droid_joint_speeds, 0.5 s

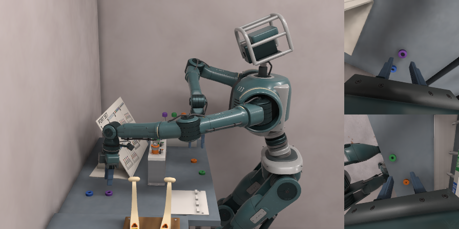R joints 106 -1 -106 106 -78 71 4, 305 74 885, -1 -1 -100, 99 14 -1, 45. L joints 83 36 -91 46 -94 77 -141, 629 367 828, 10 3 -99, -47 88 -2, 44. Torso joints 333. Base. Camera 189 1678 1525, 14 -95 -29, -99 -15 2

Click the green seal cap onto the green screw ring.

[-0.21, -0.31, -0.19, -0.12, -0.22, -0.17, 0.23, 0.59, -0.02, -0.01, 0.00, -0.02, -0.01, -0.03, 0.00, 0.60, 0.000, 0.000, 0.000, 0.000]
